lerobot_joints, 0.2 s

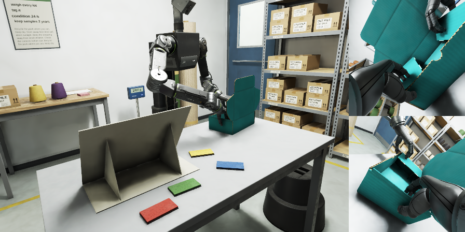R joints 36 50 -70 92 100 -36 -64, 436 -136 859, 5 18 -98, 22 96 19, 30, tips 13 19 104, 18 60 105, 3 63 105, -11 59 102, -24 60 92. L joints -6 28 -52 118 -43 -60 56, 383 79 879, 42 11 -90, -89 21 -39, 36, tips 12 -15 104, 18 -65 105, 3 -63 104, -10 -57 102, -23 -58 92. Torso joints 842. Base. Camera 959 -1264 1281, -59 75 -29, 80 60 -5
{"right_j1.pos": 36.3, "right_j2.pos": 49.9, "right_j3.pos": -69.8, "right_j4.pos": 92.4, "right_j5.pos": 100.3, "right_j6.pos": -35.7, "right_j7.pos": -63.8, "right_grip.pos": 37, "right_thumb_x.pos": 13.1, "right_thumb_y.pos": 18.7, "right_thumb_z.pos": 104.0, "right_index_x.pos": 17.7, "right_index_y.pos": 60.1, "right_index_z.pos": 104.7, "right_middle_x.pos": 3.5, "right_middle_y.pos": 63.0, "right_middle_z.pos": 105.1, "right_ring_x.pos": -10.6, "right_ring_y.pos": 59.1, "right_ring_z.pos": 102.4, "right_little_x.pos": -23.6, "right_little_y.pos": 60.4, "right_little_z.pos": 91.8, "left_j1.pos": -6.1, "left_j2.pos": 27.6, "left_j3.pos": -52.0, "left_j4.pos": 118.0, "left_j5.pos": -43.4, "left_j6.pos": -60.3, "left_j7.pos": 56.4, "left_grip.pos": 45, "left_thumb_x.pos": 12.2, "left_thumb_y.pos": -15.2, "left_thumb_z.pos": 104.4, "left_index_x.pos": 18.1, "left_index_y.pos": -64.5, "left_index_z.pos": 105.4, "left_middle_x.pos": 2.7, "left_middle_y.pos": -63.2, "left_middle_z.pos": 104.0, "left_ring_x.pos": -10.5, "left_ring_y.pos": -57.0, "left_ring_z.pos": 101.9, "left_little_x.pos": -23.3, "left_little_y.pos": -58.3, "left_little_z.pos": 91.6, "t1.pos": 842.5, "forward.pos": 0.0, "left.pos": 0.0, "turn_left.pos": 0.0}

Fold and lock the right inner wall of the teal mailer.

{"right_j1.pos": 36.3, "right_j2.pos": 49.7, "right_j3.pos": -69.8, "right_j4.pos": 92.2, "right_j5.pos": 100.2, "right_j6.pos": -35.7, "right_j7.pos": -63.7, "right_grip.pos": 35, "right_thumb_x.pos": 13.5, "right_thumb_y.pos": 18.9, "right_thumb_z.pos": 104.1, "right_index_x.pos": 17.4, "right_index_y.pos": 58.9, "right_index_z.pos": 105.4, "right_middle_x.pos": 3.5, "right_middle_y.pos": 61.5, "right_middle_z.pos": 105.0, "right_ring_x.pos": -10.5, "right_ring_y.pos": 58.1, "right_ring_z.pos": 102.4, "right_little_x.pos": -23.6, "right_little_y.pos": 57.6, "right_little_z.pos": 91.8, "left_j1.pos": -5.7, "left_j2.pos": 27.7, "left_j3.pos": -51.8, "left_j4.pos": 117.1, "left_j5.pos": -42.0, "left_j6.pos": -60.2, "left_j7.pos": 56.2, "left_grip.pos": 40, "left_thumb_x.pos": 12.6, "left_thumb_y.pos": -16.9, "left_thumb_z.pos": 104.3, "left_index_x.pos": 18.0, "left_index_y.pos": -60.9, "left_index_z.pos": 105.1, "left_middle_x.pos": 3.1, "left_middle_y.pos": -60.9, "left_middle_z.pos": 105.1, "left_ring_x.pos": -10.5, "left_ring_y.pos": -57.3, "left_ring_z.pos": 101.9, "left_little_x.pos": -23.2, "left_little_y.pos": -58.2, "left_little_z.pos": 91.6, "t1.pos": 841.8, "forward.pos": 0.0, "left.pos": -0.1, "turn_left.pos": 0.0}
